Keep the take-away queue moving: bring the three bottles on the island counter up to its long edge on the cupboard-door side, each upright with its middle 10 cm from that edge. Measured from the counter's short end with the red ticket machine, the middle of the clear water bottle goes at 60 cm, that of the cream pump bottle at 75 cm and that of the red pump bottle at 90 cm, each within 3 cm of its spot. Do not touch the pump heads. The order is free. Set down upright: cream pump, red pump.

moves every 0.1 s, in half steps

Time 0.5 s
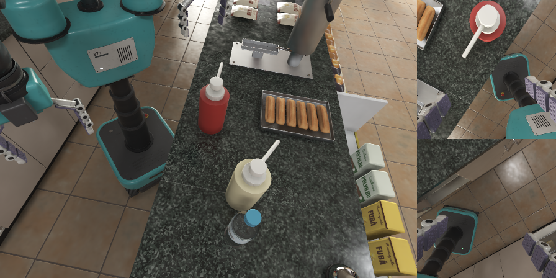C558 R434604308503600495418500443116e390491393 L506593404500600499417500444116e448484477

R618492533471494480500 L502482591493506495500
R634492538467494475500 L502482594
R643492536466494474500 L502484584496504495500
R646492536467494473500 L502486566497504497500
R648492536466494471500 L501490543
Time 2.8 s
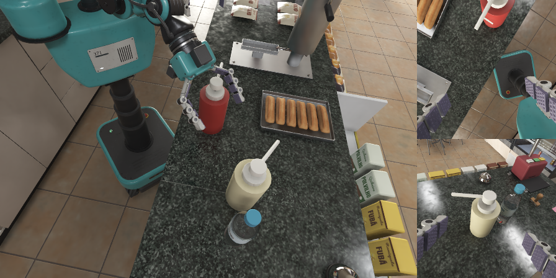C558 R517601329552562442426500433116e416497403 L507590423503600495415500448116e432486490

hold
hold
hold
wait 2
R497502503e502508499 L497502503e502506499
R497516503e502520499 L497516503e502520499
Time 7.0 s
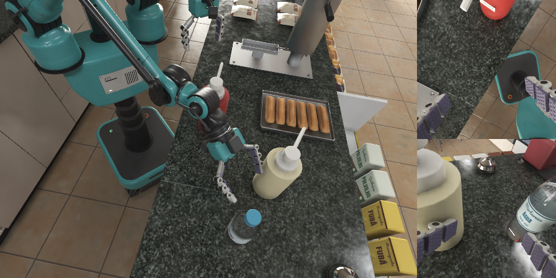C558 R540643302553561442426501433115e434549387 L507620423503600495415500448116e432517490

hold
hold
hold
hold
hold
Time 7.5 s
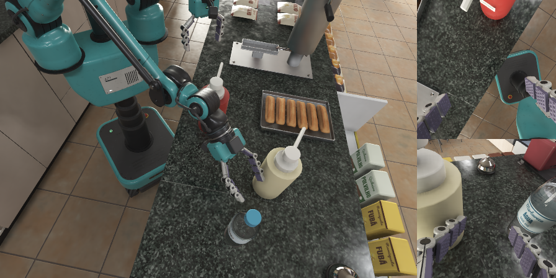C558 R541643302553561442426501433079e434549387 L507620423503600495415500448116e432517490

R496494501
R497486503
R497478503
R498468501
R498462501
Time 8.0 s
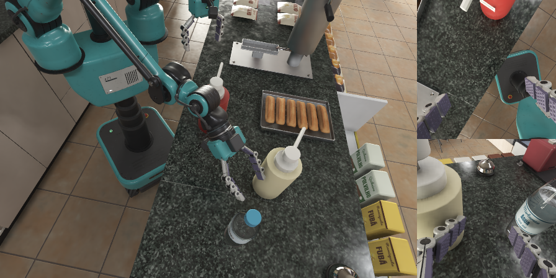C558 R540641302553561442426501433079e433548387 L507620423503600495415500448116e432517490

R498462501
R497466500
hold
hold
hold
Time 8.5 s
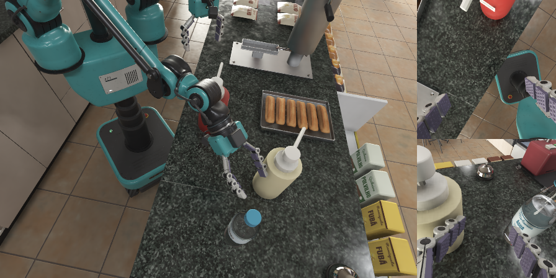C558 R540636302553561442426501433079e431545388 L507620423503600495415500448116e432517490

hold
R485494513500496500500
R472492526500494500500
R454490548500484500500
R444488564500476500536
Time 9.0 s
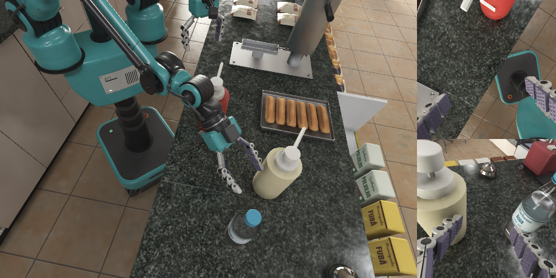C558 R536635307556561444429500429080e429542390 L507620423503600495415500448116e432517490

R457488574500466500500
R481488575500458500500
R512490568500456500500
R531492557500458500500
R537494542500464500500
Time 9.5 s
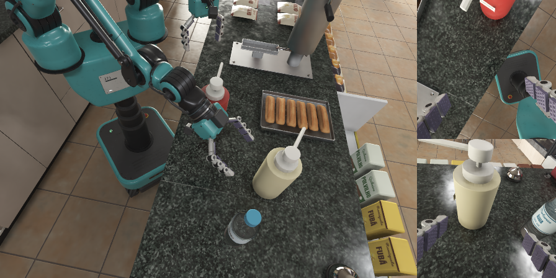C558 R535634320569561461451500413116e423536392 L507620423503600495415500448116e432517490

R533496530500472500500
R521496519
R510496510
hold
hold
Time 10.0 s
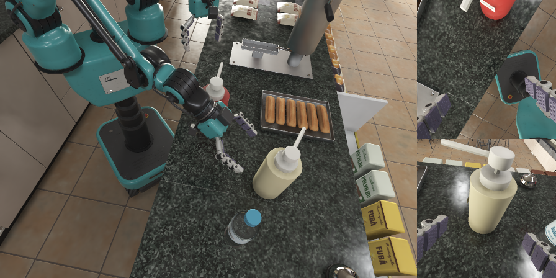C558 R539634323572561468459500409116e424537392 L507620423503600495415500448116e432517490

hold
hold
R515504493
R534510485
R559520475
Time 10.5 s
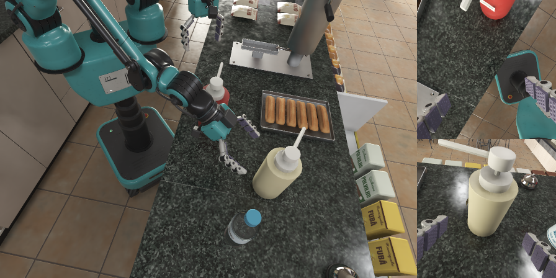C558 R542635322572561468459500409116e425539391 L507620423503600495415500448116e432517490

R574526468
R580526465
R576524466
R567522471
R557518474
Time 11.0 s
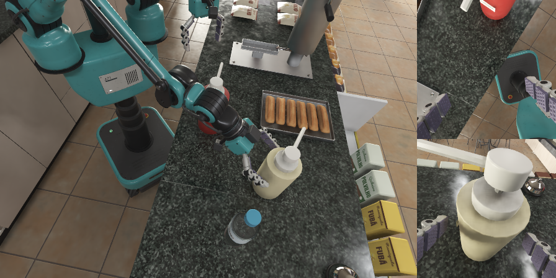C558 R558641315572561468460500409116e435551386 L507620423503600495415500448116e432517490

R546514480
R534510485
R521504491
hold
hold
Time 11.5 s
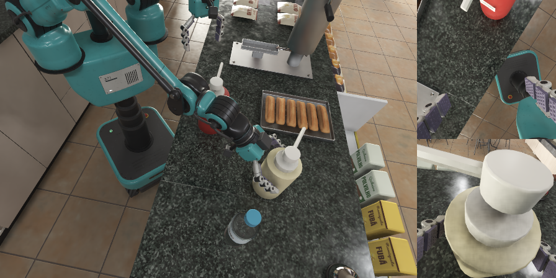C558 R564643312572561468459500409116e439558384 L507620423503600495415500448116e432517490

R498496501500500500464
hold
hold
hold
hold
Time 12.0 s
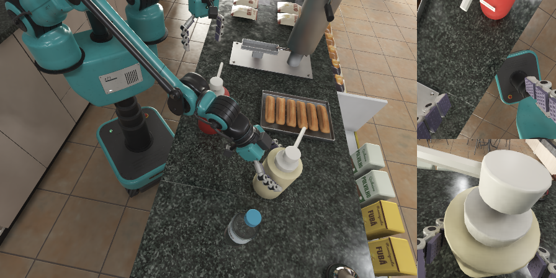C558 R564643313572561468460500409093e439558384 L507620423503600495415500448116e432517490

hold
R497496500
R497488500
R497478500
R497466500
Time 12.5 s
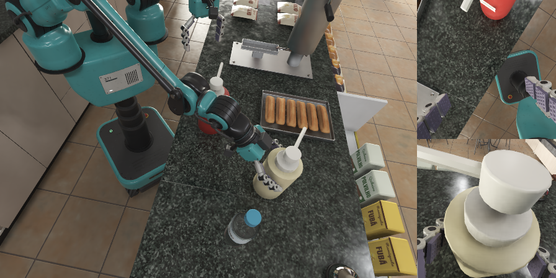C558 R565642312572562468459500409093e439558384 L507620422503600495415500448116e432517490

R496456501
R493454504
R493454504
hold
hold
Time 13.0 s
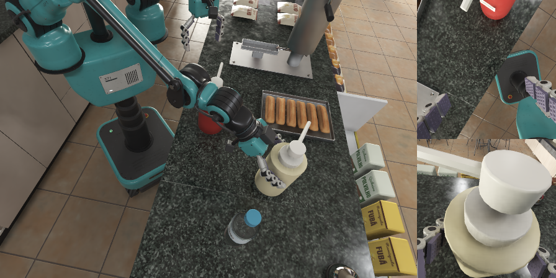C558 R564636312572562468459500409093e437555385 L507620423503600495415500448116e431517490

hold
hold
R494488502
hold
R484490503
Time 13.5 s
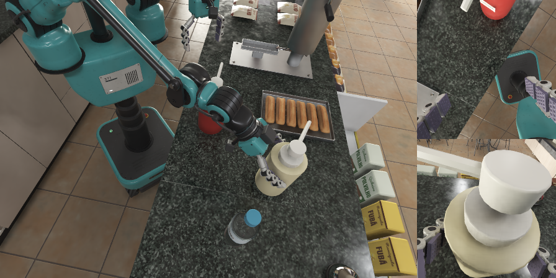C558 R564636312572561468459500409093e437554385 L507620423503600495415500448116e431517490

R468490505
R439488508499504498500
R411486511500506500500
R386486513500508500500
R369488514500508500500
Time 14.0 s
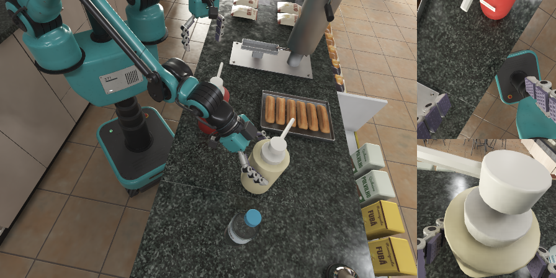C558 R553635314572561466457500410093e431546387 L507620423503600495415500448116e431517490

R359490514500508500500
R358492516500508500500
R355492515501508502500
R356494517501508502500
R358498516501510502500
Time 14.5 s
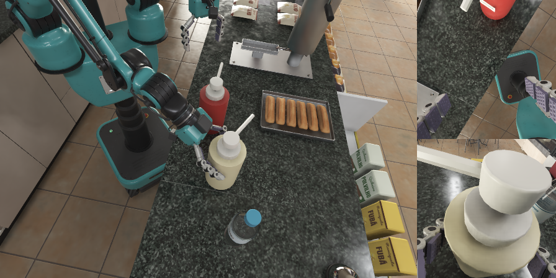C558 R522635317569561462452500412093e418534391 L507620423503600495415500448116e432517490

R361504516500510500500
R379514514500508500500
R406528512500506500500
R439536508
R467534504
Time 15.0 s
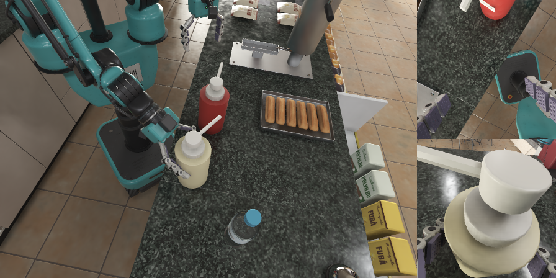C558 R502640319568561458448500415093e411529391 L507620423503600495415500448116e432517490

R486524501
R494510502
R497504503500500500523
hold
hold
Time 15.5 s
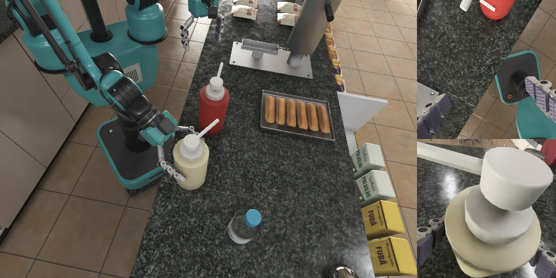C558 R501643319568561458447500415115e413531389 L507620423503600495415500448116e432517490

hold
hold
hold
hold
hold
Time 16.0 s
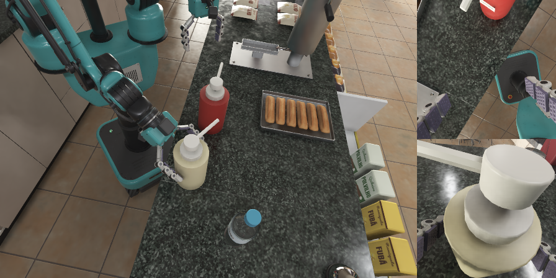C558 R502643319568561458448500415116e413531389 L507620423503600495415500448116e432517490

hold
hold
R500498503
hold
hold
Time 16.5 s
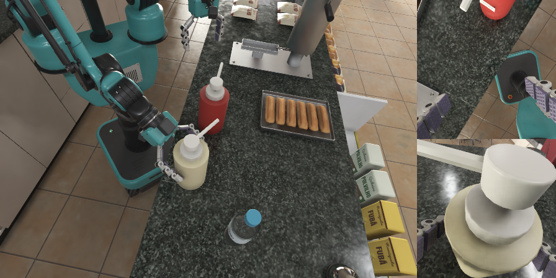C558 R502644319568561458448500415116e413532389 L507620423503600495415500448116e432517490

hold
R486490509
R471484518
R449474532
R430468544
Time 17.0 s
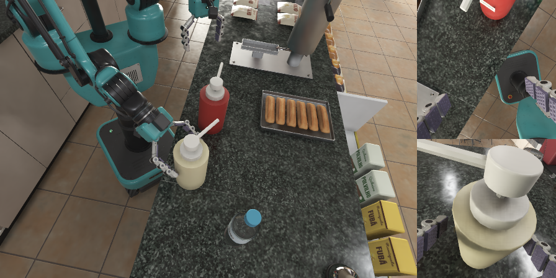C558 R497641322568561458448500415116e411529391 L507620423503600495415500448116e432517490

R417460560500496500500
R410454573500490500500
R419452590500478500500
R433452601500468500500
R452460612499460498500
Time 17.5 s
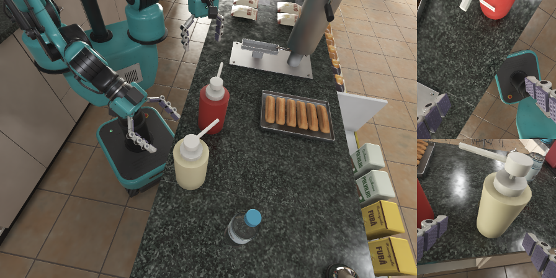C558 R481633338572561467458500409116e397520402 L507620423503600495415500448116e432517490

R468472619499454498500
R486488628499454498500
R501502631500454500500
R516502627500456500500
R524500615503460500500
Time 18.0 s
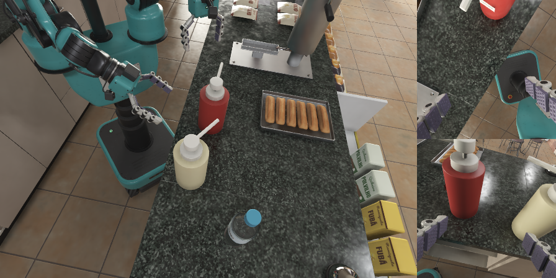C558 R480632363579561489487499401116e390517409 L507620423503600495415500448116e432517490

R528496591503468500500
R526496567503476500500
R519496539
hold
hold
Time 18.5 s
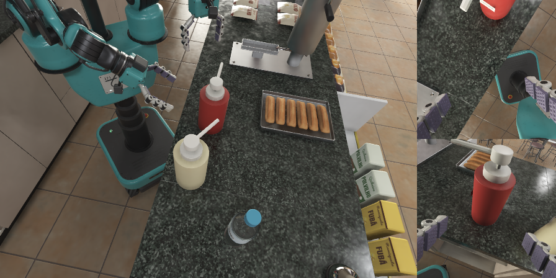C558 R484631374579561500500500400116e391516411 L507620423503600495415500448116e432517490

hold
hold
R517504502
R540510501
R567520500
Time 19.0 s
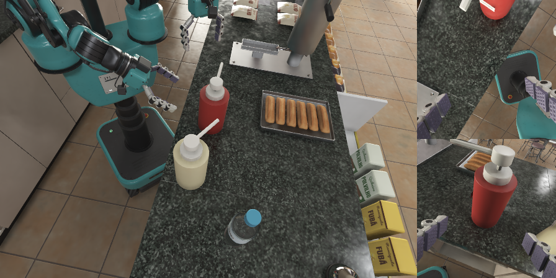C558 R486632374579561500500500400116e393517410 L507620423503600495415500448116e432517490

R588526497
R598530497
R602530499
R595528500
R587524502
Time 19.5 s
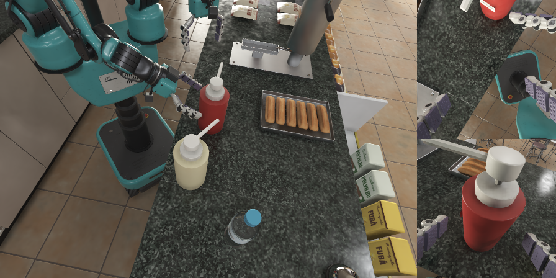C558 R508639373579561500500500400116e408523404 L507620423503600495415500448116e432517490

R574522502
R561518502
R548514502
R537510501
R521506501
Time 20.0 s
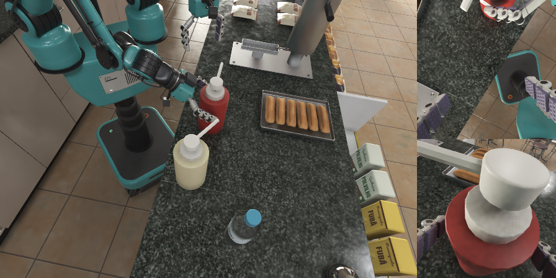C558 R519643373579561500500500400116e417528402 L507620423503600495415500448116e432517490

hold
R501498502
R498496501499500498464
hold
hold
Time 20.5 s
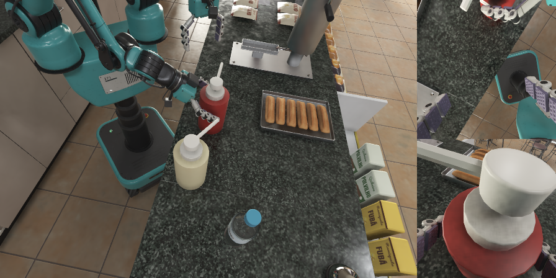C558 R520643373579561500500500400115e419529401 L507620423503600495415500448116e432517490

R498496501500500500500
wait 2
R498496501
R498488501
R498478501
R497466500
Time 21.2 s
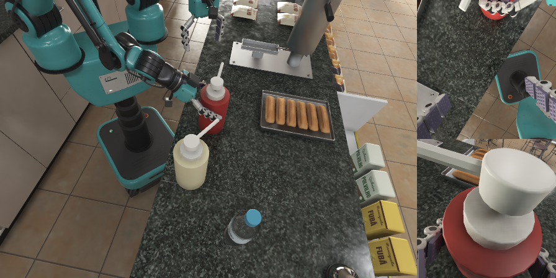C558 R520643373579561500500500400092e418529402 L507620423503600495415500448116e432517490

R496456501
R493458501
R493458501
R493470501
hold
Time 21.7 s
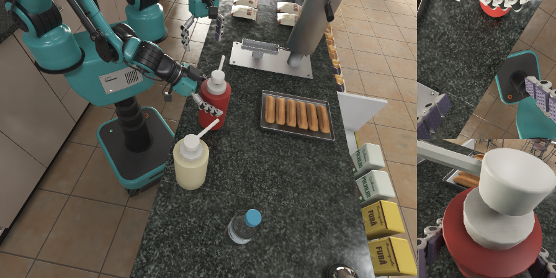C558 R520636373579561500500500400092e413525404 L507620423503600495415500448116e432517490

hold
R496490501
hold
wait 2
R487490490500506500500
R478488477500512500500
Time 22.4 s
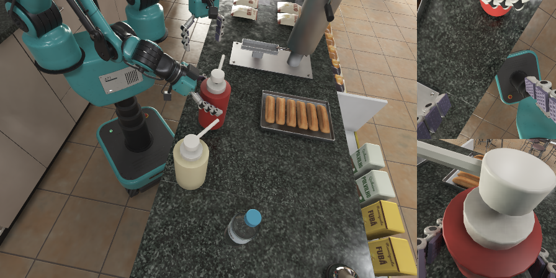C558 R520636373579561499499500400092e412525405 L507620423503600495415500448116e432517490

R461486459500522500500
R449488444500528500500
R449496428500534500500
R458506421500534500500
R472522435500528500500
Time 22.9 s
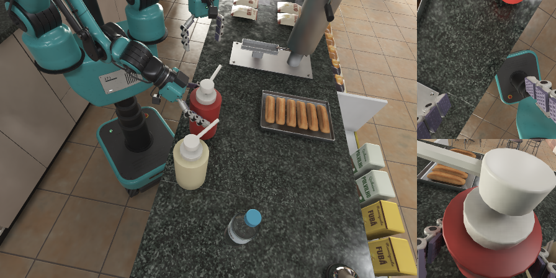C558 R512636361578561485481500402092e409524404 L507620423503600495415500448116e432517490

R485534456500520500500
R491534479
R495526494498504501500
R496514501
R497508503498500501524
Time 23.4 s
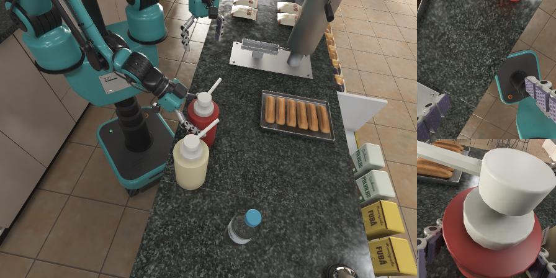C558 R511643356576561478473500404092e415528400 L507620423503600495415500448116e432517490

hold
hold
hold
hold
hold
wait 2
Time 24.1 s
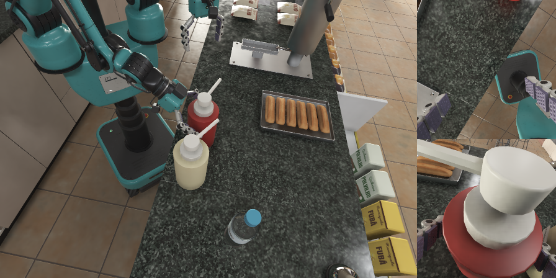C558 R511644356576561478473500404116e415528399 L507620423503600495415500448116e432517490

R483490504
R466484509
R439474517
R417468516
R399464490501496502500
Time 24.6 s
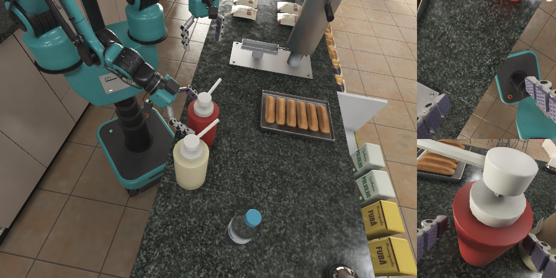C558 R503641358576561478473500404116e410525402 L507620423503600495415500448116e432517490

R392466457502492506484
R397472422502488509500
R408476400503488510500
R419480385503486510500
R427482379502486512500
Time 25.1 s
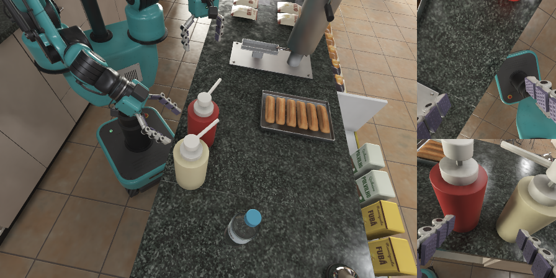C558 R484636343574566485480500402100e396520400 L507620423503600495415500448116e432516490

R435484373502488512500
R444484368500490510500
R455484363500494510500
R471484361499498508500
R494484360501504507500
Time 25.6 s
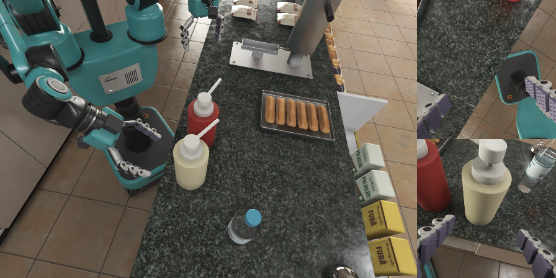C558 R473633316570571491487500401100e393523390 L507620423503600495415500448116e432517490

R517482362500510503500
R542482368500514500500
R562484377497514497500
R586488393497508490500
R606494411496500483500
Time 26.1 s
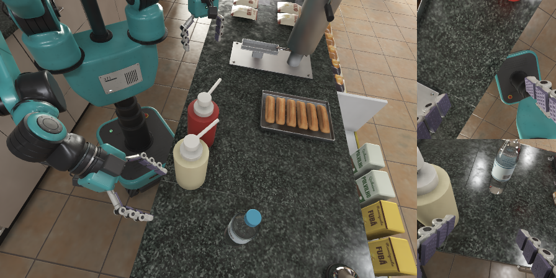C558 R481630290569571487481501402100e398532377 L507620422503600495415500448116e432517490

R613500436495494478500
R612506457495490478500
R593510475495492484500
R571510489495496488500
R544506497
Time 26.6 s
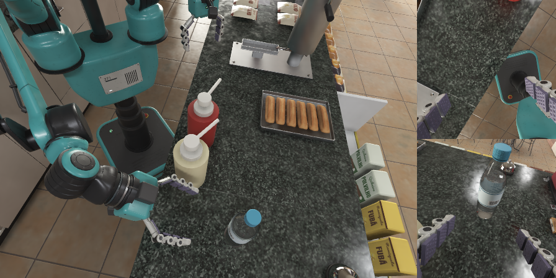C558 R501632280577562489486500401100e407544367 L507620422503600495415500448116e432517490

hold
hold
hold
hold
R516502500
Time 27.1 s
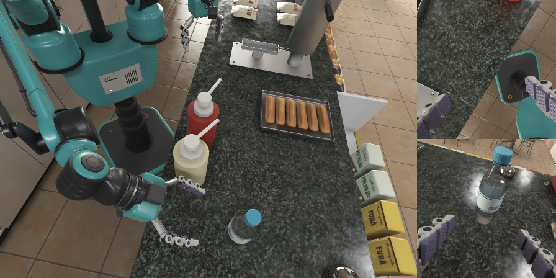C558 R504633280578561489486500401100e408545367 L507620423503600495415500448116e432517490

R533508496
R557516494
R573522492
R583526491
R585526490500500500500
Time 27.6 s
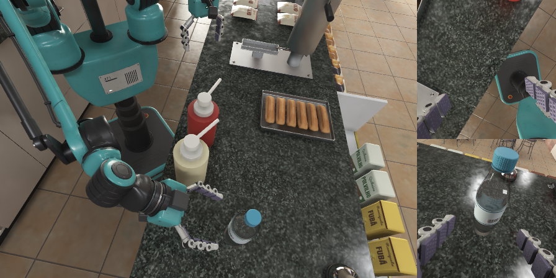C558 R517637278578561489486500401100e414552364 L507620422503600495415500448116e432517490

R580524491
R572522493
R562518493
R553514495
R542512497
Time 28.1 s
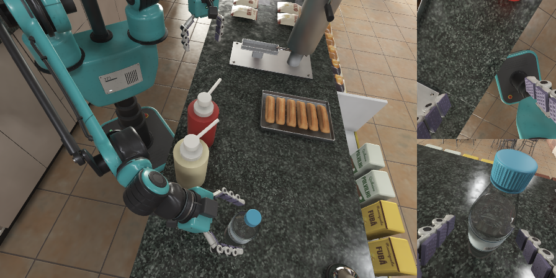C558 R531642276578561489486500401100e422563362 L507620423503600495415500448116e432517490

R532508497
R519504498
hold
hold
R500496503500500500460
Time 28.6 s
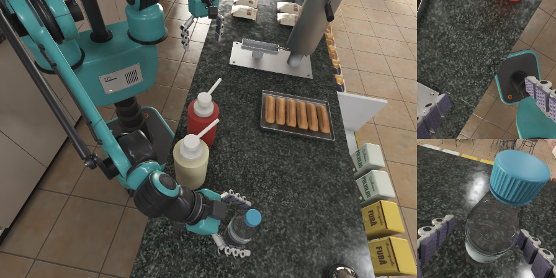C558 R535643275578561489486500401100e424567361 L507620423503600495415500448116e432517490

R498496501500500500460
R498496501500500500460
R498496501500500500461
hold
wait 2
R500488503
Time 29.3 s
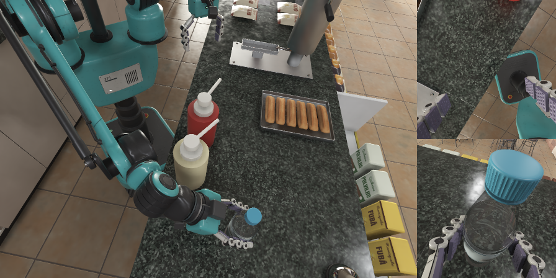C558 R534643275578561489486500401062e424567361 L507620423503600495415500448116e432517490

R500480503
R498466501
R497458503
R494458502
R494462502
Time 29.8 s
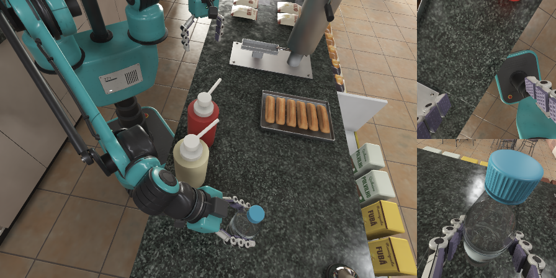C558 R535638276578562489486500401062e424565362 L507620423503600495415500448116e431517490

hold
hold
R498490501
hold
hold
hold
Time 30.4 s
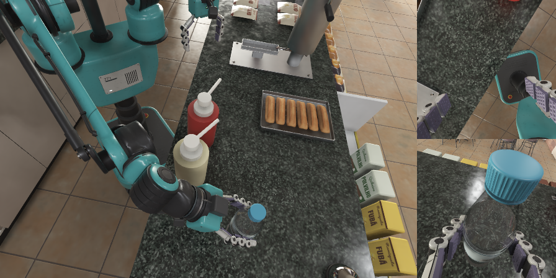C558 R535636275578561489486500401062e423563362 L507620423503600495415500448116e431517490

R478492505499502498500
R455490508499504498500
R423490514500506500500
R397488517500508500500
R377490518500512500500
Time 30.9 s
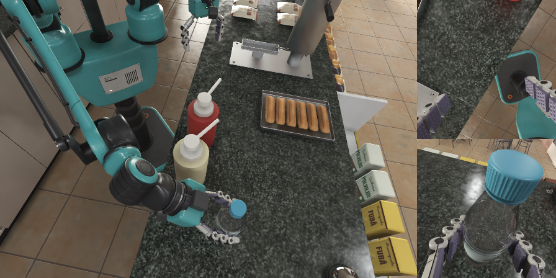C558 R523635277578561486482500402062e418555364 L507620423503600495415500448116e431517490

R366492519500512500500
R363498522501514502500
R368506522501512502500
R396524518501510502500
R426538511
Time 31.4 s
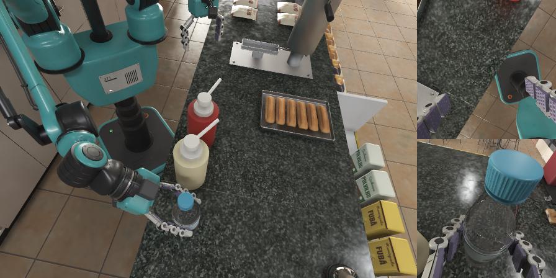C558 R498637281577561479474500403062e407543369 L507620423503600495415500448116e432517490

R459540507
R481534502500502500500
R493518504
R497508503500500500538
R498502504
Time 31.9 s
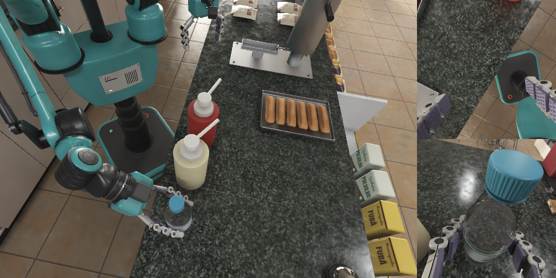C558 R495643281577561478473500404062e407544367 L507620423503600495415500448116e432517490

hold
hold
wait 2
R498496501
hold
hold
